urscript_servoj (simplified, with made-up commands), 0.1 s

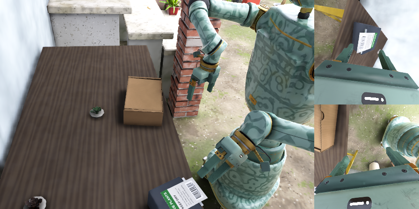R joints 110 10 -101 101 -114 95 125, 435 17 124, 5 0 -100, -90 -43 -5, 110. L joints 98 75 -103 122 52 -76 15, 550 399 126, 73 25 -64, 61 19 77, 75. Torso joints 275. Base. Camera 825 758 721, -21 -74 -64, -97 21 8
right: servoj([1.9130, 0.1722, -1.7573, 1.7579, -1.9898, 1.6561, 2.1900])
right: rq_move(1)
left: servoj([1.7152, 1.3118, -1.7962, 2.1308, 0.9030, -1.3300, 0.2572])
left: rq_move(80)
set_torso([0.275])
set_base([0.000, 0.000, 0.0000])

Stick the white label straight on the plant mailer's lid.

right: servoj([1.9134, 0.1727, -1.7571, 1.7593, -1.9900, 1.6563, 2.1910])
left: servoj([1.6786, 1.2584, -1.8013, 2.0355, 0.8586, -1.2721, 0.2557])
set_base([0.000, 0.000, 0.0002])
